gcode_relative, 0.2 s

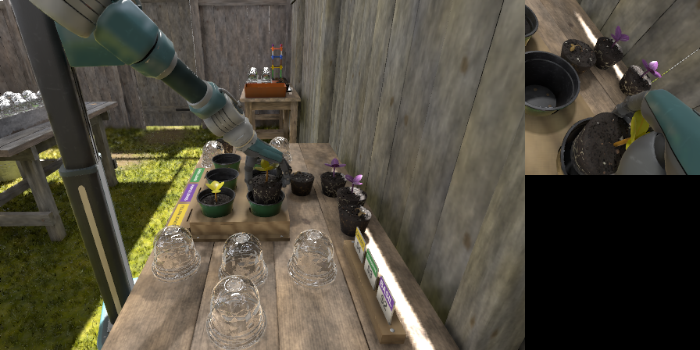R 389 -368 127, 0 2 -100, 100 9 1, 70, tips 15 8 125, 21 93 126, 4 92 125, -13 88 122, -27 90 108. Base. Camera 153 -1007 470, 31 85 -43, 94 -34 -1

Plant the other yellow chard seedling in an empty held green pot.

G91 G1 X-0.1 Y-0.6 Z-13.7 A0.0 B0.0 C0.0 S72.1
M100 (thumb) 0.0 -2.1 0.0
M100 (index) 0.1 1.0 -0.2
M100 (middle) 0.0 2.0 0.0
M100 (ring) 0.0 2.2 0.0
M100 (little) 0.1 3.0 0.1
